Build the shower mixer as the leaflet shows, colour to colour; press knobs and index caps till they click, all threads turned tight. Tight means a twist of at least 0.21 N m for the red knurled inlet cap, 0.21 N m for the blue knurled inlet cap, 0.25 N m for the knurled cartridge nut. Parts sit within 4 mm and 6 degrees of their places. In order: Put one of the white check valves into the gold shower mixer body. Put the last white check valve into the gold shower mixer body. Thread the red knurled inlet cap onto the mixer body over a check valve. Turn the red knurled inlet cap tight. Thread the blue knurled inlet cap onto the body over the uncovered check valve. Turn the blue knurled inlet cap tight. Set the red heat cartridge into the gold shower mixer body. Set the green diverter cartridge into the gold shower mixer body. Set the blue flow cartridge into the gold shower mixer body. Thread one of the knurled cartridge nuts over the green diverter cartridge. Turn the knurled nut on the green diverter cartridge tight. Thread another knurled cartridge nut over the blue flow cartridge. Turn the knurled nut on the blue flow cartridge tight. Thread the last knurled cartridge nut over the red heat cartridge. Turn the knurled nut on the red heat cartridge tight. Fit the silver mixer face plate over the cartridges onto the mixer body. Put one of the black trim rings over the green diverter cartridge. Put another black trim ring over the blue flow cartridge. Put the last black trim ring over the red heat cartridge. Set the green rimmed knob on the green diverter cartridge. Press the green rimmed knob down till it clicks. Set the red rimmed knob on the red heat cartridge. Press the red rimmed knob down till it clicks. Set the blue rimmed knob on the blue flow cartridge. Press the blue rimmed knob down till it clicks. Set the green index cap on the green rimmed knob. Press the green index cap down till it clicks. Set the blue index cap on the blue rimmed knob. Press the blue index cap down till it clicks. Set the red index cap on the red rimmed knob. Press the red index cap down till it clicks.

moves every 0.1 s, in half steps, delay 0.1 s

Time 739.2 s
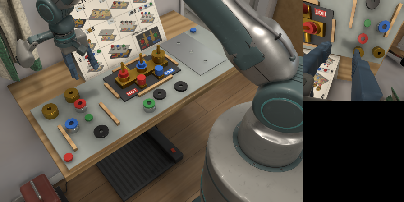C547 R428660429501600500423501436059e500543393

R437552475499442501500
R462570487499464501500
R482570493499482501500
R496552499
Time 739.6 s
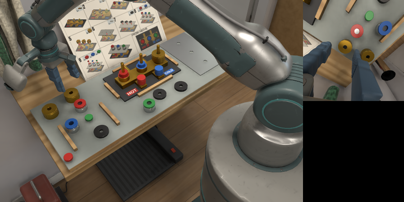C547 R416671424501600500450500413059e490554391

R501530501
R503512500
hold
hold
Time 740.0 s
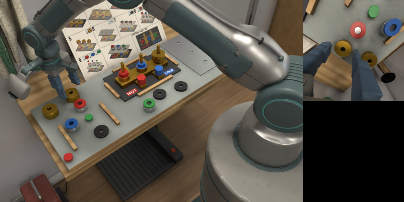C547 R416678424501600499452500413059e487559393

R503498500
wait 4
R503496500
R506496500
hold
hold
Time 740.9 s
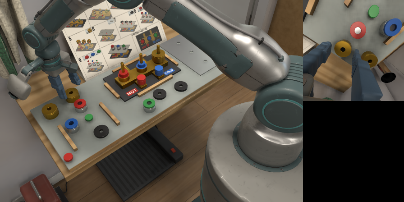C547 R416678424501600499451500413059e488559393

R503496500
hold
R501504501
R503516506
R503528506
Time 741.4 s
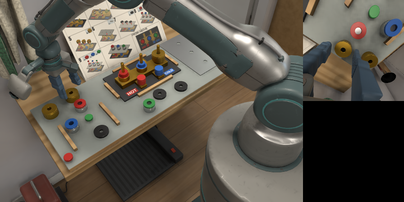C547 R416678424501600499451500413059e488559393

R501530504
R501526501
R506516503
R506506503
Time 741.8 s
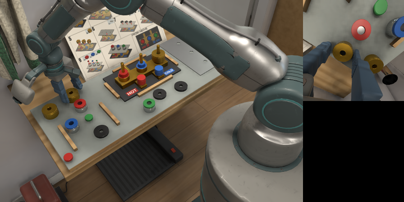C547 R416685426501600499451500413059e486563394

hold
hold
R503498500501500501481
hold
hold
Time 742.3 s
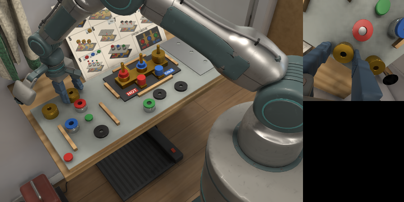C547 R416685426500600500451500413052e486563394

hold
hold
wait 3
R506482500500496500500
R513466502500488500500
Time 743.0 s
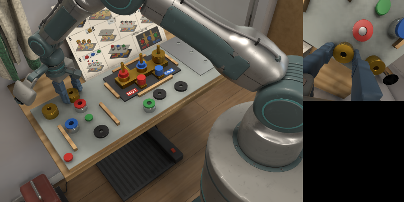C547 R416685426500600500451500413051e486563394

R541448511500466500500
R570442518499440499500
R590440527499422499500
R597446531500414497500
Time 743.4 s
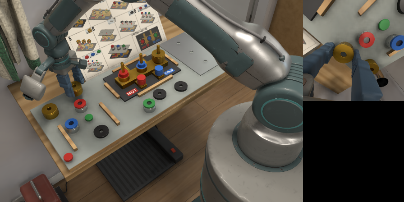C547 R423677428500600500473500404051e492554395

R600450537501412499500
R600450537500412497500
R598450541500414497500
R598450544500414497500
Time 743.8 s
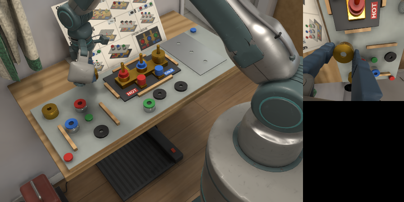C547 R443667435500600499533499406051e504541397

R597450548501412499500
R595450550501412499500
R592450553501410499500
R591450554500408497500
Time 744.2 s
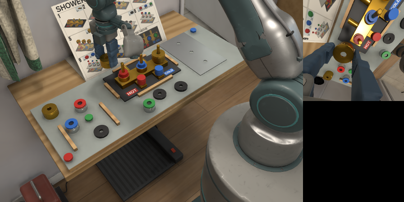C547 R462658444500600499582499443051e518532399

R591454560500406497500
R589464561501404499500
R581490555501410499500
R567518546501422499500
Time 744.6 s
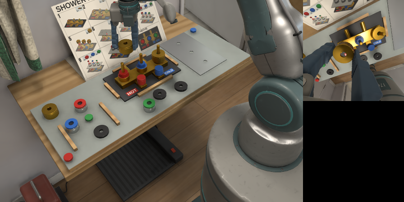C547 R482649458501600499599499514051e531526402

R542550529501450499500
R518564513501478499500
R504554501503494500500
R500532497
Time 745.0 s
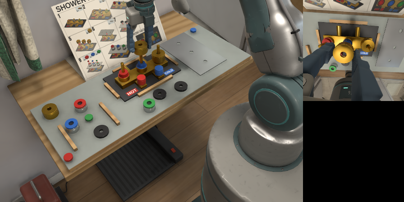C547 R489658463502600499591499543051e530530407

R503512497
R501502499
hold
hold
